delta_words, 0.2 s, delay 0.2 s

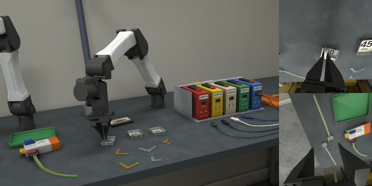R -532 258 840, 3 100 3, 95 -4 32, 75. L -147 391 922, 1 99 -17, 100 -1 -1, 9. Camera 412, -1 25 97, 100 5 0

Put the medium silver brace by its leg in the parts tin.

R right 0 L down 7 close 5
